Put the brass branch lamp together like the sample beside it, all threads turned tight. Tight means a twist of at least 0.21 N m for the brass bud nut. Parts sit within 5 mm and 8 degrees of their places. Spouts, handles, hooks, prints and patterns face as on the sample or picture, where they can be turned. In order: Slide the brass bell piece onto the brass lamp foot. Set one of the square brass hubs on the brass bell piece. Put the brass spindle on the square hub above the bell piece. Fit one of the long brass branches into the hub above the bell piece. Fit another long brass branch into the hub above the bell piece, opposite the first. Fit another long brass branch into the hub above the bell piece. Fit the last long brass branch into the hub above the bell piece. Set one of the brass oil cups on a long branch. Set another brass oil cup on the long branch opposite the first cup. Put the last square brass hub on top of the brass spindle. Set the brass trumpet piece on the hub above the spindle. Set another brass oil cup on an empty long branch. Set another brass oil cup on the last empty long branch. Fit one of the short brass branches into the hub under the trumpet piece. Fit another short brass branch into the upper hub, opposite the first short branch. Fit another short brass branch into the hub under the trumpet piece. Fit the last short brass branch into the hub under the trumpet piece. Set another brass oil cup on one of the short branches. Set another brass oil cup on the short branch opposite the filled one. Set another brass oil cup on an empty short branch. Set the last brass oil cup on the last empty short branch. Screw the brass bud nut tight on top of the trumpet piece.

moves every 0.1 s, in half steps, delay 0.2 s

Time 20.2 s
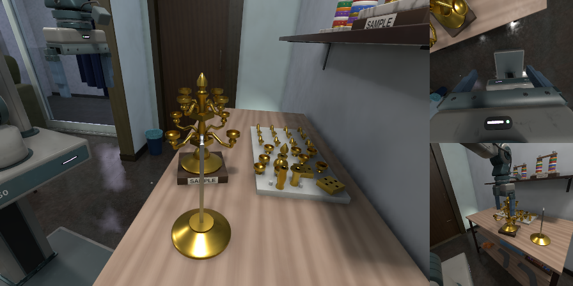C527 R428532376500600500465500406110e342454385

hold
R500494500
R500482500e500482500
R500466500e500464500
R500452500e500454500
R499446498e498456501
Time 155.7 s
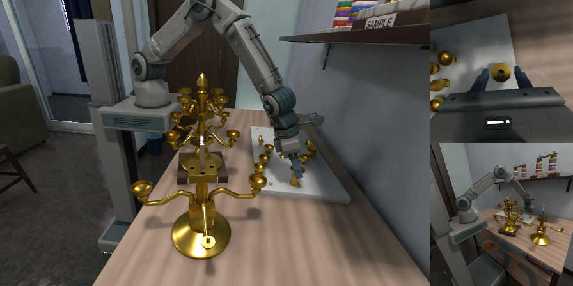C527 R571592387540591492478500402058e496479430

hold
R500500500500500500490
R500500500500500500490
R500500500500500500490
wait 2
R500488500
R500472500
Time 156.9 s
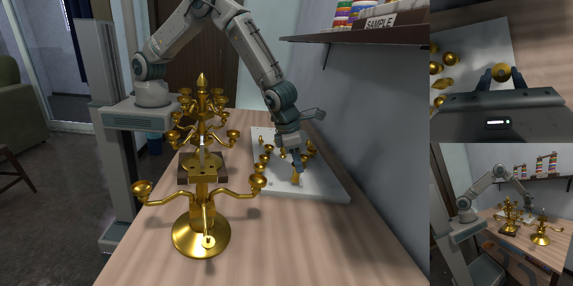C527 R571587387540591491478500402044e495475432

R444400463500508500500
R435404457500510500500
R429410451500510500500
R425414449500510500500
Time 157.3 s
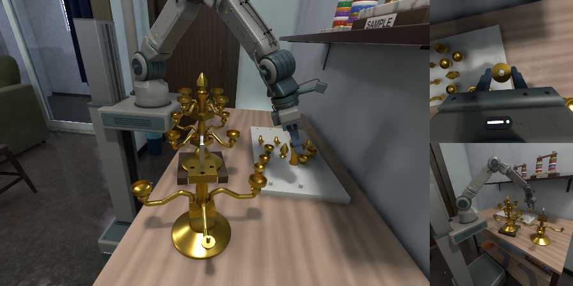C527 R563567381540591490475500403044e487464437

R420420448500510500500
R415424448500510500500
R410430447500510500500
R407436444500510500500
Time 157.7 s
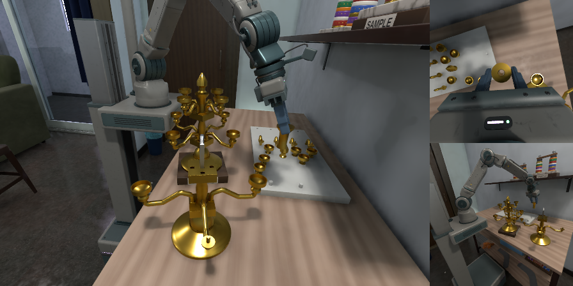C527 R547548370539591487468500405044e475455439

R405444443
R401450445500502500500
R399460445
R399466445
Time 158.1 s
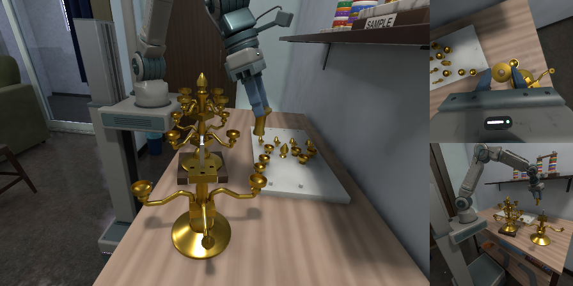C527 R527535358538591484462500407044e465450439

R409478450
R422488458
R447496470
R468500481
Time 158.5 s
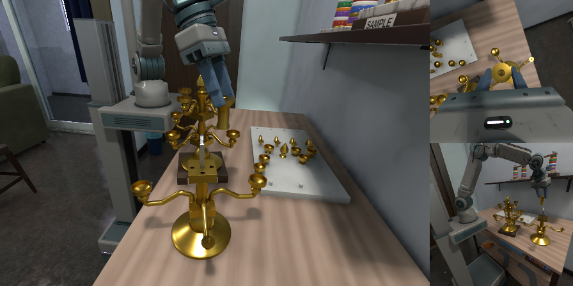C527 R506528347538591484462500407044e456449435

R486500490
R496500498
hold
hold
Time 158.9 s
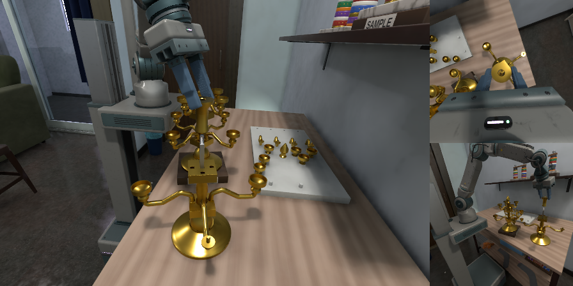C527 R498527342538591484462500407044e454450433

hold
R500500500
R501506502
R501512502
R503516501501502502500
R500516500
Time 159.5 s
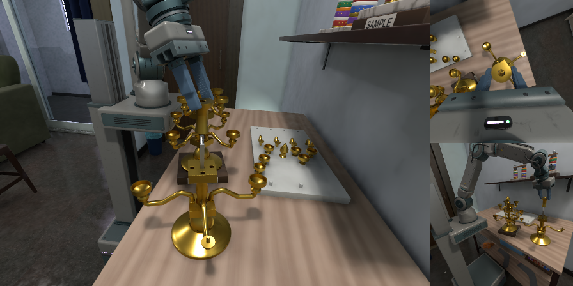C527 R498529342538591484462500407044e454450433

R501520502
R499526503
R500530500
R500534500
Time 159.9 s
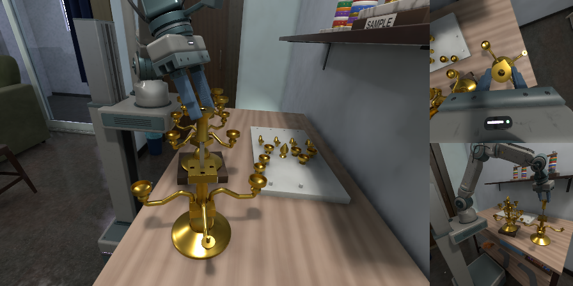C527 R499533342537591484461500408044e455450432

R500546500
R498554501
R498548501
R500532500
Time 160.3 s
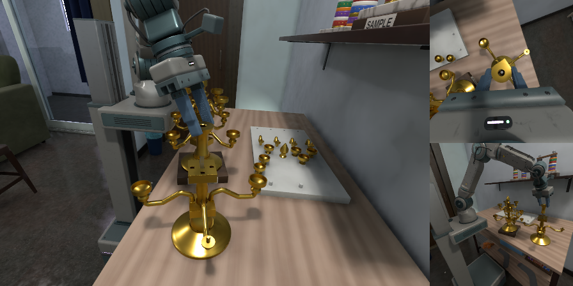C527 R499542342537591484461500408044e455452429

R500520500
R500512500
hold
hold
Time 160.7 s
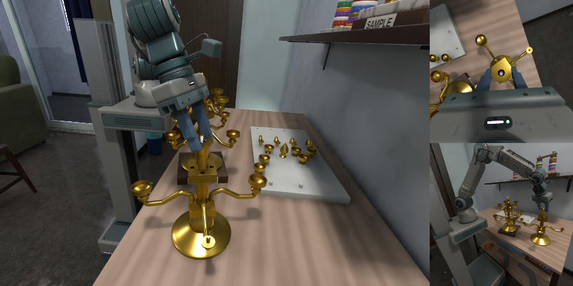C527 R499549342537591484461500408044e456454426

R500502500500500500515
hold
R500502500
hold
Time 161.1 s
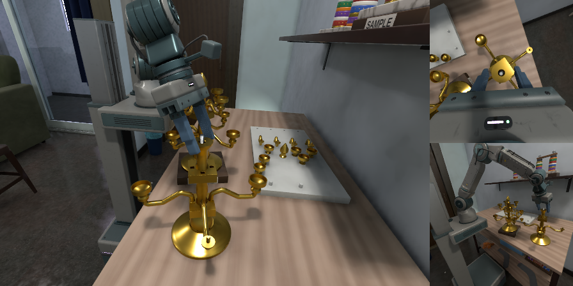C527 R499549342538591484461500408058e456454426

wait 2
R497486502
R496472505
R498454511
R506444520
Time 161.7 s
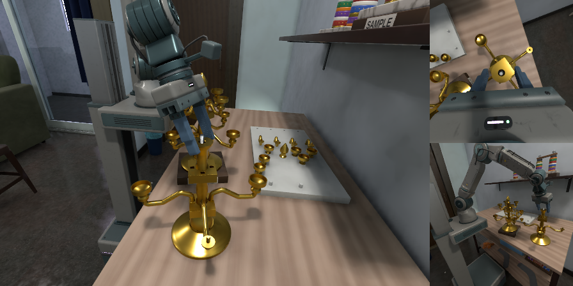C527 R498548342538591484461500408059e456454427

R530440545
R556444571
R578466585
R589494587501504502497
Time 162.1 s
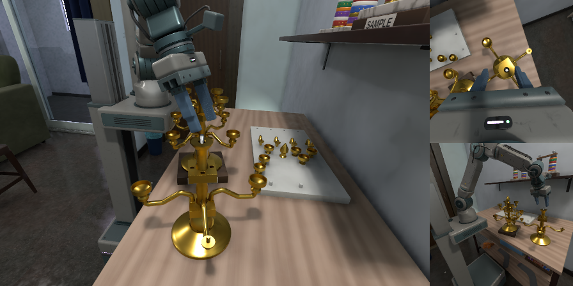C527 R500537347538591484461500408059e455449434

R592520585501506502500
R596534583501506502500
R592544578500506500500
R592554573500508500500
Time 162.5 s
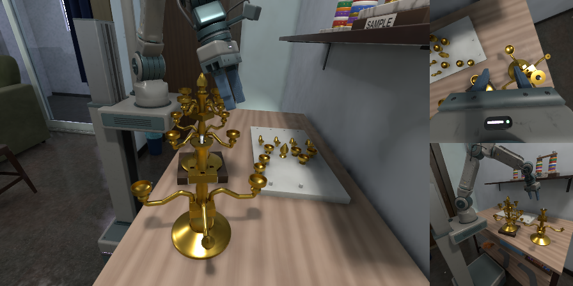C527 R518535366536592483459500409056e459444445

R590560570501508502500
R590566570501506502500
R588568567500506500500
R586572565500508500500
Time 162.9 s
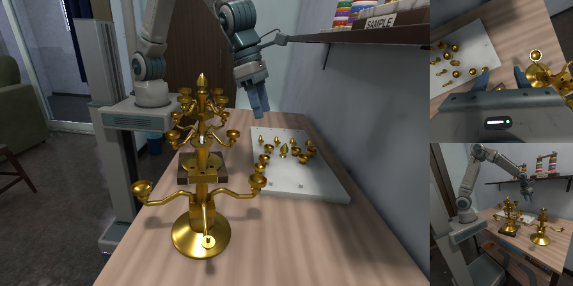C527 R538546382535592482454500411056e469446450

R585574563501508502500
R585576563501508502500
R583578563500506500500
R581578561500504500500
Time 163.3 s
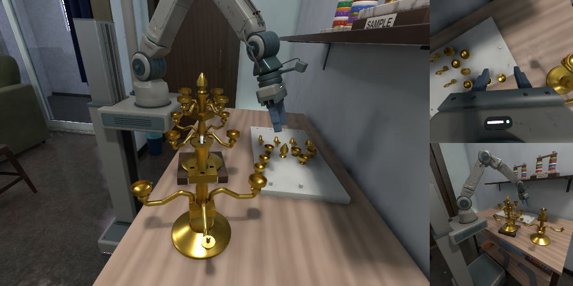C527 R556561396533592481449500414056e485454453

R583578563
R581576561500502500500
R572570558
R559558549
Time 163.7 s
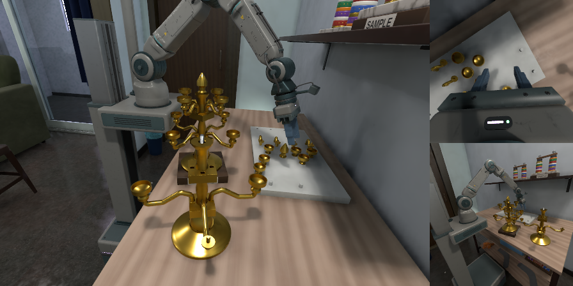C527 R574578409532593480446500416056e501466459

R542540534
R526524521
R511510509
hold
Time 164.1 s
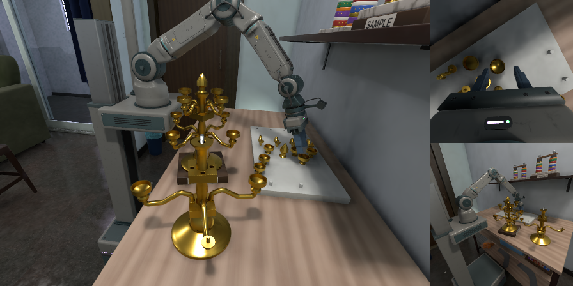C527 R587590420531593480446500416056e512478466

hold
R502508499
R503518498
R507530496
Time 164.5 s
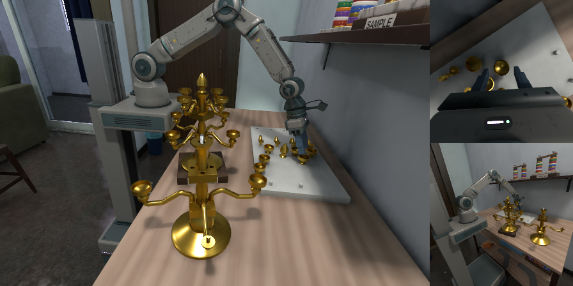C527 R588592421532593480446500416056e513479466

R508534494
R505528497
R503518498
R502510499
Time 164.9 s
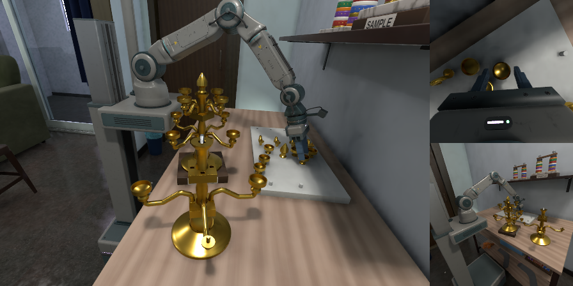C527 R590598420531593480446500416056e516484465

R502508499
hold
hold
R498498501502500499460
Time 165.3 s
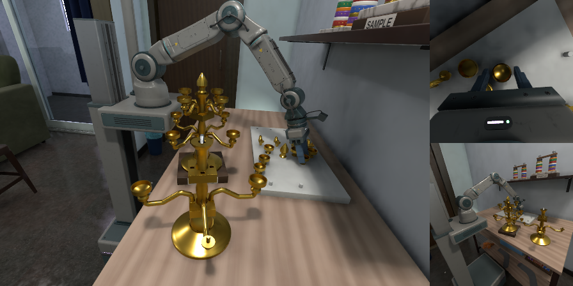C527 R590600420531593480446500416056e517486464

R500500500502500499460
R500500500500500500460
R500500500500500500490
R500500500500500500490
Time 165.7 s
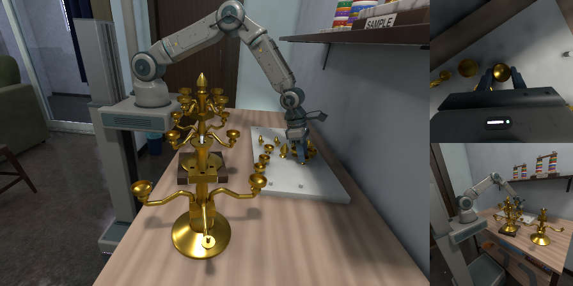C527 R590600420532593481446501416041e516486464

R500500500500500500490
hold
hold
hold
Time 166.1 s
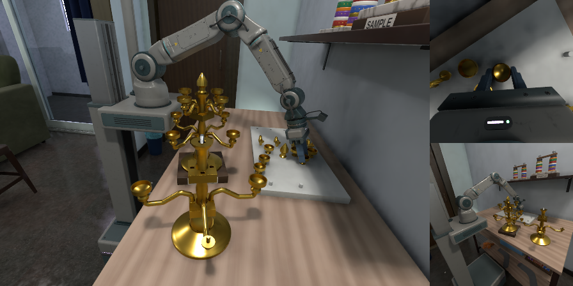C527 R590600420532593481446501416041e516486464

hold
R500488500
R499472498
R491448489
R480432477
R463420455
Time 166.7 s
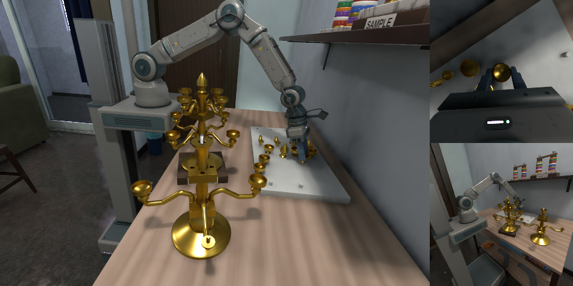C527 R590598420532593481446501416041e516484464

R448420436
R436426422500502500500
R431436418
R429444415500504500500
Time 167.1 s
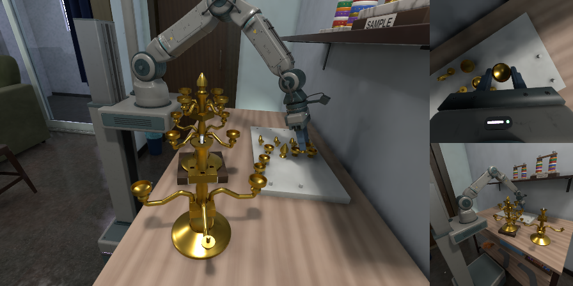C527 R583582411532593480446501416041e507473460

R427450412501506502500e453470462
R426456410503506501500e456476462
R425460408503506501500e456482459
R424466407501506502500e457486454
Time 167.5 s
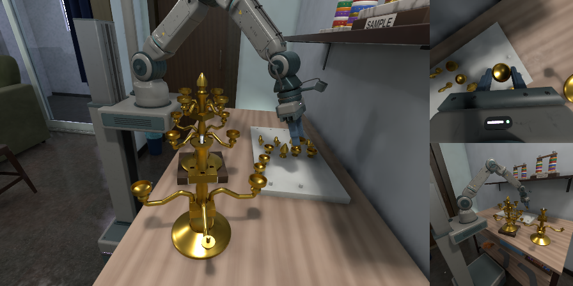C527 R568570393531593480444501417041e496464451

R423470405500506500500e459490453
R423476405502508499500
R423480405503508501500
R423486405501506502500
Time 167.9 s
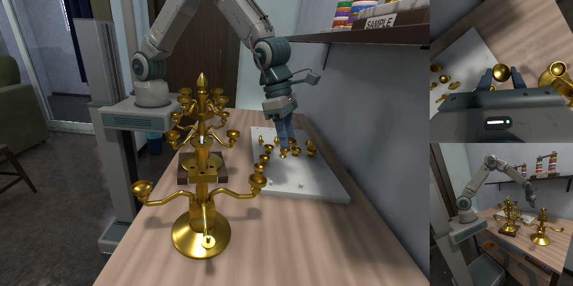C527 R552562373530593480440502420041e487460442

R421492403500506500500
R421496403500506500500
R421500403500506500500
R423508402500506500500
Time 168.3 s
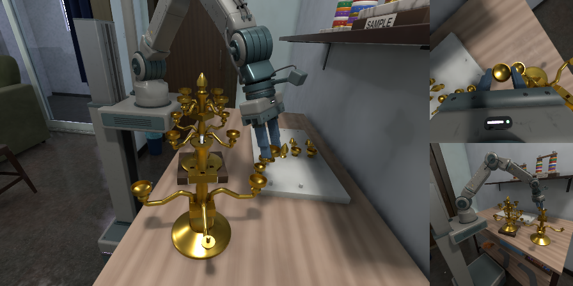C527 R536559353529593479436503423041e479462431

R424512404502506499500
R424520404
R428524406500502500500
R437528417
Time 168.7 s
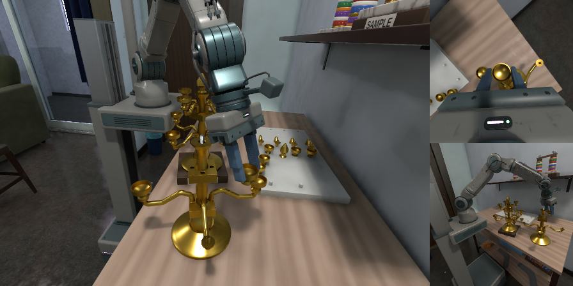C527 R519560332528594479433503426041e473469418

R450528432
R466522453
R481514472
R492506488
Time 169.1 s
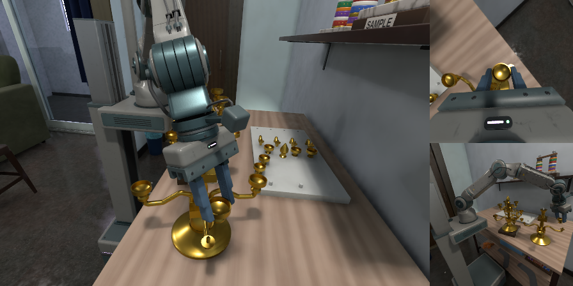C527 R506566314528594479432504427041e466481405

hold
hold
hold
hold
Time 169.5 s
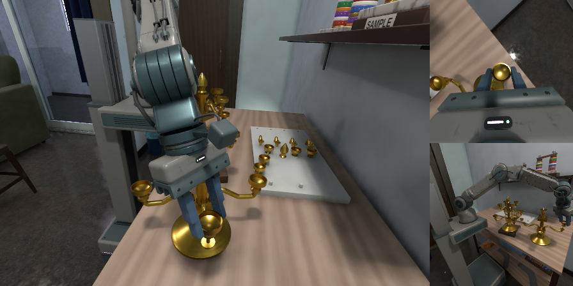C527 R503568310528594479432503427041e465485403

R500502500
R498506501
R498508501
R499508503501500502500
R499510503
R501510502
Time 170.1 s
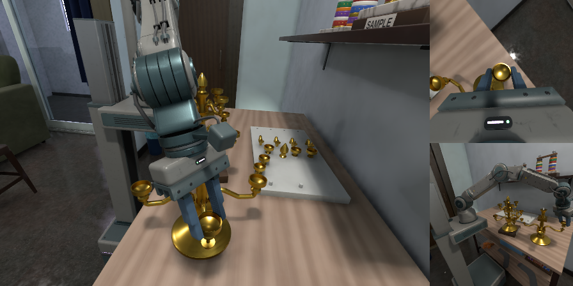C527 R503569310528594479432503427041e465485403

R500510500
R500510500
R500510500
R498508501
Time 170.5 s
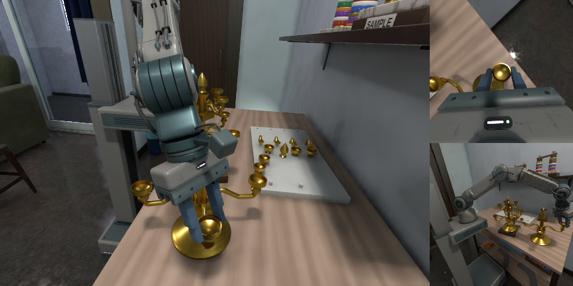C527 R503571310527594479432503427041e465486402

R499508503
R499508503
R499508503
hold
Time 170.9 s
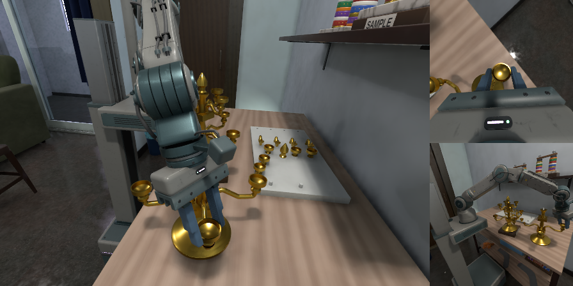C527 R503573310527594479432503427041e465487402

hold
R499500503500500500515
hold
hold
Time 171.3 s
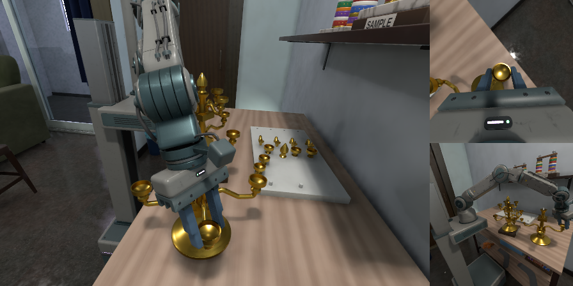C527 R503574310527594479432503427041e465487402

hold
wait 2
R498488501
R497474502
R498454508
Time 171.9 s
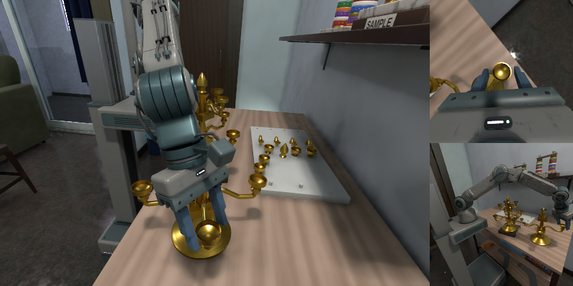C527 R503574311527594479432503427056e465487402

R502442518
R523436542500496500500
R545438568500492500500
R567454590500484500500
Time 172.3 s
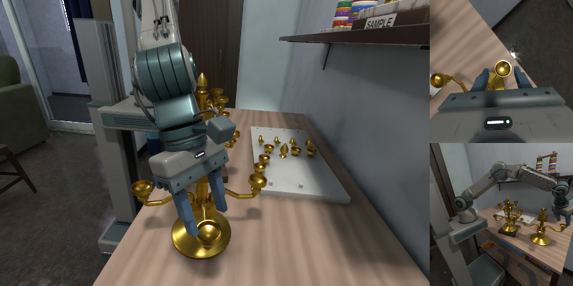C527 R503566312527594479432503427056e465481405

R577472598500474500500
R582490599500468500500
R582502599498468501500
R584512601498468501500
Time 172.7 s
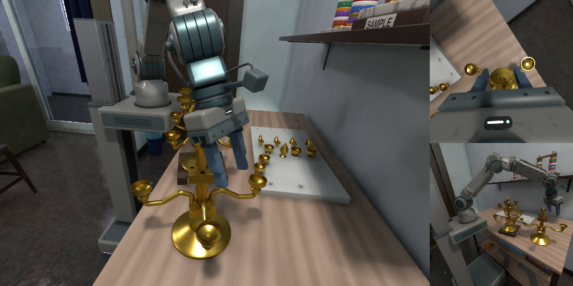C527 R515556330530594481441503419056e468468416

R585518599499466498500
R583524596499466498500
R580528596500466500500
R581532597500466500500
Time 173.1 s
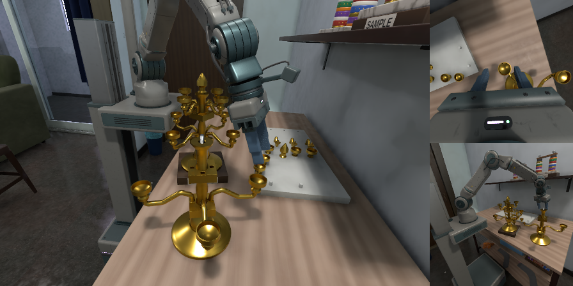C527 R533558351534593488463501407056e472463425

R583536596499466498500
R580540596499466498500
R579540594499468498500
R578542592499470498500
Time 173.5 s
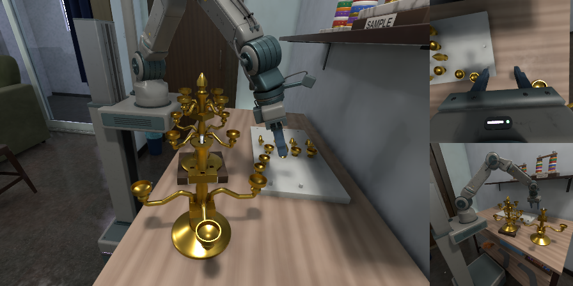C527 R550564372536593496487501401056e478463428

R579544594499474498500
R580544591500484500500
R580544591502492499500
R579542589
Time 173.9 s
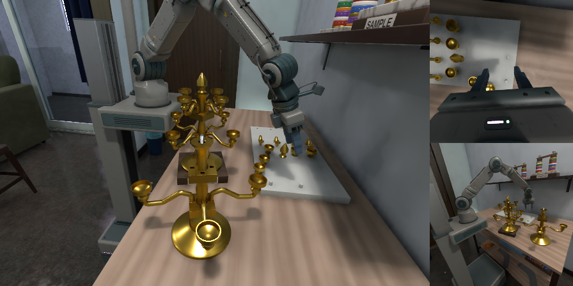C527 R567573392537593503509500400056e487468431

R577544591
R578542592
R577538591
R570532581
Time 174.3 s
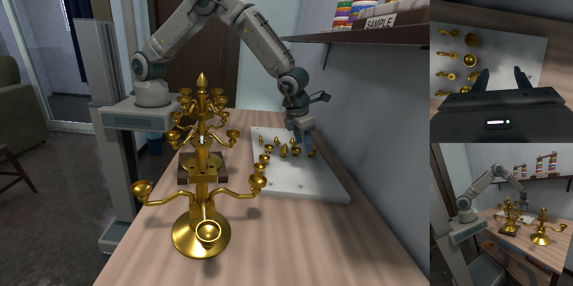C527 R584583411537593505512500401056e499475438

R560526568e544534552
R541516547
R524508529
R511502512
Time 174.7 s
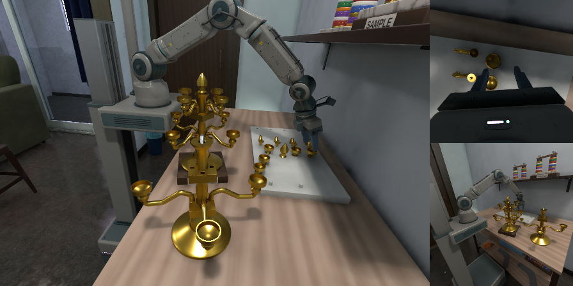C527 R599590429537593505512501401056e511483449

hold
hold
hold
R501510502
